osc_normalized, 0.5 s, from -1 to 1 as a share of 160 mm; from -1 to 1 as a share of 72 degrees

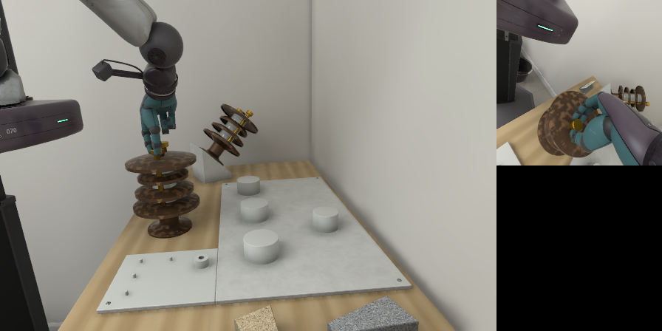R 357 130 1035, 0 0 -100, -67 74 0, 18, tips 15 30 124, 24 63 125, 6 64 125, -10 40 63, -21 39 57. Base. Camera 771 -494 1197, -29 91 -28, 95 29 -5

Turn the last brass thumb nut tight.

[-0.001, 0.002, 0.001, -0.001, -0.004, -0.751, 0.93, -0.001, 0.007, -0.002, 0.000, 0.000, 0.000, 0.000, -0.008, -0.002, 0.001, 0.003, -0.026, -0.003, 0.002, -0.016, 0.000, 0.000, 0.000]
